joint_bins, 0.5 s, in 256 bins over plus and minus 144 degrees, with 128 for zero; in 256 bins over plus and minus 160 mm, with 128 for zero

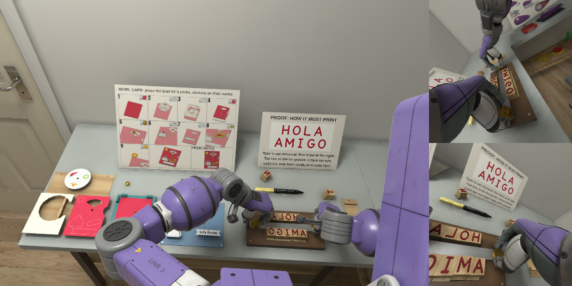R joints 76 32 -84 120 20 -104 103, 430 -77 44, 0 0 -100, 92 -40 0, 16, tips 14 32 123, 25 62 125, 6 64 125, -10 43 56. L joints 76 54 -72 108 85 -52 -32, 432 114 55, -1 0 -100, -22 98 1, 34, tips 15 -22 125, 23 -71 126, 6 -71 125, -10 -40 66. Torso joints 458. Base. Camera -17 260 894, 67 -1 -74, 4 -100 5

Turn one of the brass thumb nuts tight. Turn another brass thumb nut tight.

128 127 128 127 128 127 129 0 126 127 128 128 128 128 128 128 128 128 128 128 128 128 128 128 128 128 128 90 128 128 128 128 128 128 128 128 128 128 128 128 128 128 128 128
